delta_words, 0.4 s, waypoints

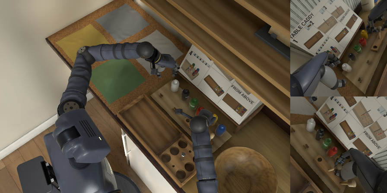R 257 1222 561, 0 100 0, 56 0 83, 11, tips 15 34 124, 24 57 125, 6 62 125, -10 40 61, -21 39 56. L 107 1150 790, 0 100 0, -98 0 -19, 55, tips 15 -12 124, 21 -81 125, 4 -81 125, -13 -82 122, -27 -84 109. Base. Camera 1332, 0 87 50, 100 0 0

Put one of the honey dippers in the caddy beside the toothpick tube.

R up 2 close 11t502516494i498492497m499491496r500501495l500501497 L right 0 open 1t500500500i500500500m500500500r500501500l500501500
